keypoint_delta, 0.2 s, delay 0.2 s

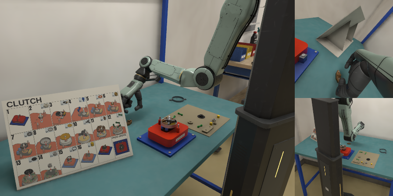R -69 523 1037, 3 100 -9, -80 -3 -60, 23, tips 22 27 128, 22 86 130, 8 52 89, -13 48 79. Base. Camera 587, 1 39 92, 100 -3 0

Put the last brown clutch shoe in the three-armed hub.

R486512493503499505521498487t500500500i500500500m500500500r500501499 B500500500
